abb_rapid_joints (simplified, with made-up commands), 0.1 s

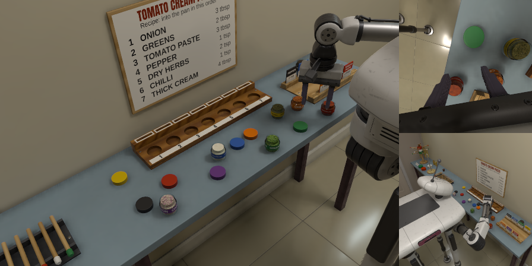R joints 102 109 -65 136 121 -92 99, 498 -130 786, 0 0 -100, 86 51 0, 57. Torso joints 364. Base. Camera 16 618 1379, 65 -43 -63, -61 -79 -8
MoveAbsJ [102.1,109.4,-64.8,136.4,121.3,-92.1,98.8], v10, fine, tool0;
g_MoveTo 57.2;
Set_torso [364.2];
Set_base [0.0,0.0,0.0];

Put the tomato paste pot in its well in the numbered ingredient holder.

MoveAbsJ [105.0,107.4,-65.0,134.9,119.8,-94.2,94.4], v150, fine, tool0;
Set_base [0.0,0.1,0.0];
